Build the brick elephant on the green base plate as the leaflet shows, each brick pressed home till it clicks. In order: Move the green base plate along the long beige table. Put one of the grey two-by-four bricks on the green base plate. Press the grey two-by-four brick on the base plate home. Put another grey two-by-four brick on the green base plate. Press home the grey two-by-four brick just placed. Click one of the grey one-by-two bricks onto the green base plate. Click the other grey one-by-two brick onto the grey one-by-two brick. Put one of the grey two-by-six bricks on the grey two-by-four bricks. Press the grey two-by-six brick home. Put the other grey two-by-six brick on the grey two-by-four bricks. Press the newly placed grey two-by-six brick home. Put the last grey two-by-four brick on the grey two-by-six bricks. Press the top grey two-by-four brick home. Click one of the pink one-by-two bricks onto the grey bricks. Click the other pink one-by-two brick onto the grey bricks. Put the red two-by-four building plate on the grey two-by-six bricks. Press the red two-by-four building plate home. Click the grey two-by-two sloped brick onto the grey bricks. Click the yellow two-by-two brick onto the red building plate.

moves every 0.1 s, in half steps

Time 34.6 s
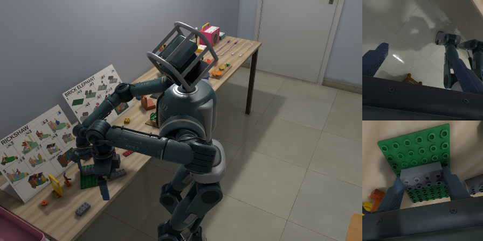C536 R379795550506597476597500526063e424719615 L437702439500600500501500600110e510660425

R504506499
hold
R503512503
R500516502
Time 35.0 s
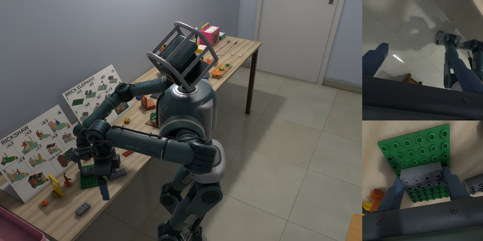C536 R379795550506597475597501526063e424719616 L437702439500600500501500600110e510660425

R500518502
hold
R500514502
R500510502
